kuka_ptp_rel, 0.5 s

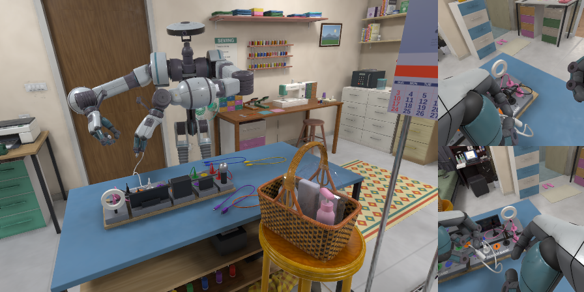R joints 32 72 -13 110 81 -55 53, 653 -398 221, 3 64 -77, 95 -26 -18, 8, tips 24 38 134, 26 79 135, 9 54 93. L joints 101 8 -92 84 62 -57 78, 719 -292 185, -20 -33 -92, -96 24 12, 0, tips 24 -49 133, 27 -69 136, 9 -55 82. Torso joints 518. Base. Camera 1792 -116 576, -92 16 -35, 19 98 -4

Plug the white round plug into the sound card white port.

R: PTP_REL {A1 17.55, A2 -5.19, A3 -11.78, A4 8.74, A5 -17.58, A6 -20.04, A7 -4.72}
R: GRIP(8.5)
L: PTP_REL {A1 4.28, A2 2.90, A3 -8.97, A4 2.28, A5 -9.13, A6 -8.83, A7 -1.31}
